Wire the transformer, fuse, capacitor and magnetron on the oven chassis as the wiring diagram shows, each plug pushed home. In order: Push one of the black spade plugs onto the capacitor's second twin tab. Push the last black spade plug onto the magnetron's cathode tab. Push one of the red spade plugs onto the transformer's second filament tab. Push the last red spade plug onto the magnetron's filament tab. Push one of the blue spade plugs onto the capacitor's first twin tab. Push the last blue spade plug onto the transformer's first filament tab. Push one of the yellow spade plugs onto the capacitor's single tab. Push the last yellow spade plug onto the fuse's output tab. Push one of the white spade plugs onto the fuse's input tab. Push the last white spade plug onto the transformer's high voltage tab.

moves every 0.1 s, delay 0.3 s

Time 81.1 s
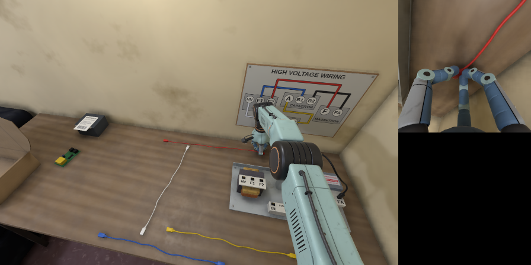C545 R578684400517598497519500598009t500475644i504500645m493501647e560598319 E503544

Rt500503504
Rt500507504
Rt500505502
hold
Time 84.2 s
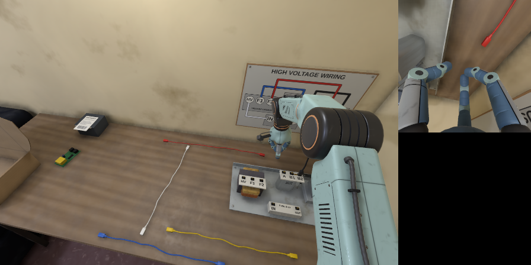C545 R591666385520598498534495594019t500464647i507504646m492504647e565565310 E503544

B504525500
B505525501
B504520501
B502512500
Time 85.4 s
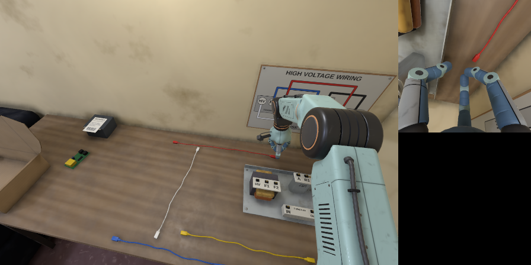C545 R591666385520598498534495594019t500464647i507504646m492504647e566565310 E503544

hold
R502500509
R504501519499500500500
R505506526
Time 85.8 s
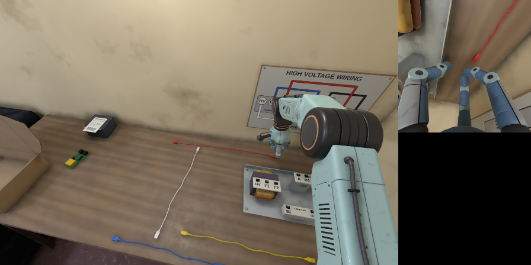C545 R591666385520598498534495594019t500464647i507504646m492504647e566565310 E503544

R505511528499501501500
R504516519498500501500
R502520508498500501500
R501518502
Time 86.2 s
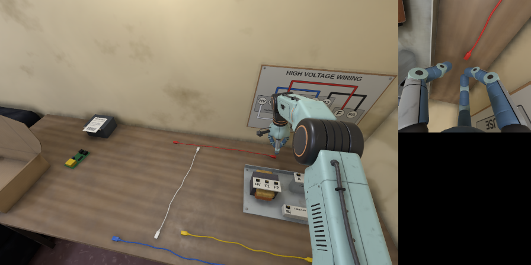C545 R593668395519598496534497594019t500464647i507504646m492504647e567582315 E503544

R500514501500500500500
R500507501
hold
R500500500
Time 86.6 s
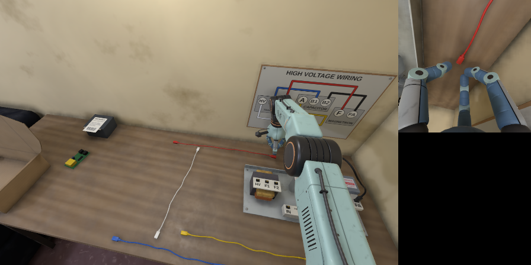C545 R593676397518598493534500594019t500464647i507504646m492504647e568594318 E503544

hold
R500501500
R501509500500500501500
R501517500500499502500
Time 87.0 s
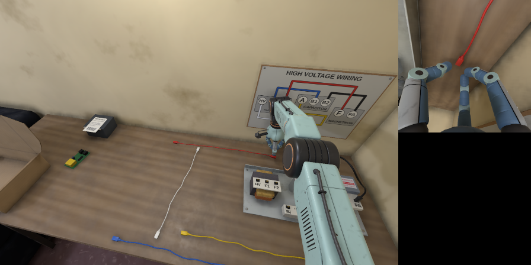C545 R593676397519598494534500594019t500464647i507504646m492504647e568594318 E503544

R501520500
R500518500
R500513500
R500508500
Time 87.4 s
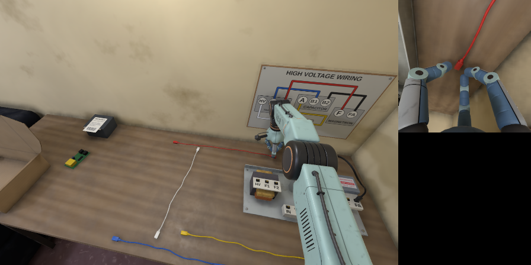C545 R593682397517598494534500594019t500464647i507504646m492504647e568599318 E503544

R500504500
Ri500501501
hold
Rt500500499i499502502
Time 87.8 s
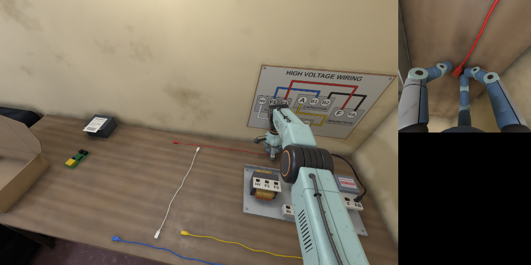C545 R593686397517598494534500594019t500465647i507503646m492504647e568602318 E503544

Rt500505500i497499501m504498500
R500503500
R500503500i498499500
Rt500505500
Rt500505500
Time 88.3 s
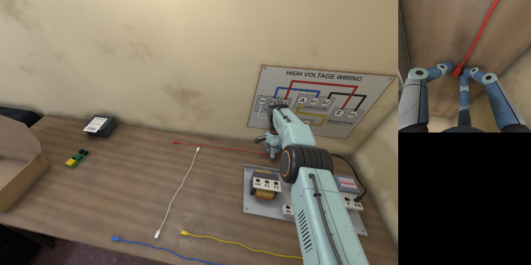C545 R593685397517598494533500594015t500468646i505503647m492503648e568602318 E503544

Rt500505500
Rt500505500
Rt500505500
Rt500501499i498499499m505499497
